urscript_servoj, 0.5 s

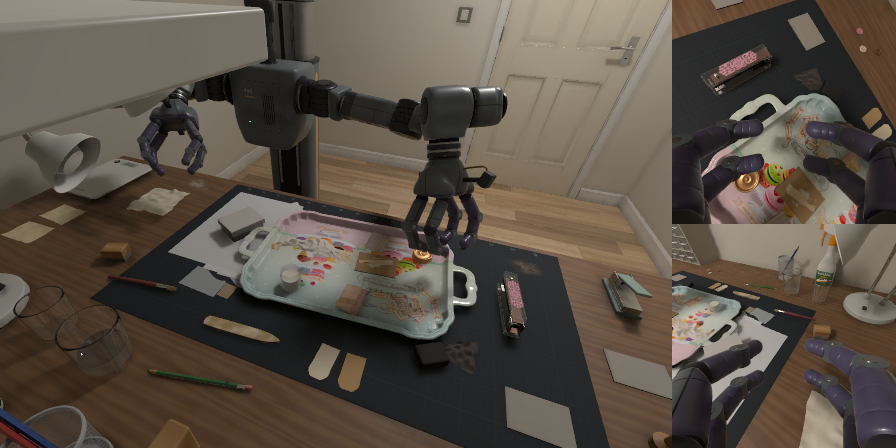R joints 90 41 -70 112 -119 67 -46, 647 66 143, 71 41 -57, 50 -87 0, 53, tips 22 -36 176, 22 36 176, -22 36 176, -22 -36 176. L joints 84 75 -56 58 -112 87 -53, 672 732 99, 37 23 -90, 82 -54 20, 46, tips 22 33 156, 22 -32 156, -22 -32 156, -22 33 156. Torso joints 325. Camera 1192 692 506, -76 -27 -59, -35 94 3
servoj([1.5702, 0.7186, -1.2167, 1.9559, -2.0734, 1.1673, -0.8092]) # right
rq_move(166) # right
set_thumb([0.022, -0.036, 0.176]) # right
set_index([0.022, 0.036, 0.176]) # right
set_middle([-0.022, 0.036, 0.176]) # right
set_ring([-0.022, -0.036, 0.176]) # right
servoj([1.4679, 1.3057, -0.9823, 1.0160, -1.9557, 1.5178, -0.9169]) # left
rq_move(178) # left
set_thumb([0.022, 0.033, 0.156]) # left
set_index([0.022, -0.032, 0.156]) # left
set_middle([-0.022, -0.032, 0.156]) # left
set_ring([-0.022, 0.033, 0.156]) # left
set_torso([0.325])

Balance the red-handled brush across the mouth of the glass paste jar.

set_thumb([0.022, -0.036, 0.175]) # right
servoj([1.3718, 1.4166, -0.9618, 1.0210, -1.7904, 1.2601, -1.3216]) # left
